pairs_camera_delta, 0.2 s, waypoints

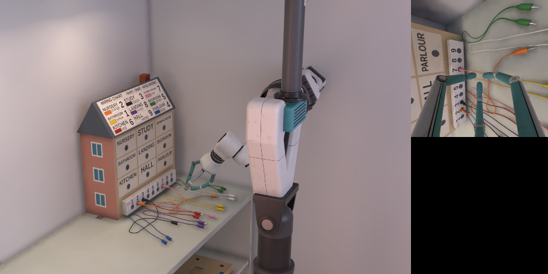R -64 194 2329, -52 58 63, 31 82 -49, 19, tips 0 -16 200, 13 8 200, -14 8 199. Base. Camera 1011, -1 -94 -33

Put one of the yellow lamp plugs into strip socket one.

position x=+32 y=+0 z=-22 rotation rx=-27.4 ry=+33.5 rz=+12.1 grip=+1 thumb thumb_x=+0 thumb_y=+0 thumb_z=+0 index index_x=+1 index_y=+0 index_z=+0 middle middle_x=+0 middle_y=+0 middle_z=+0 | base forward=+0 left=+1 turn_left=+0.0
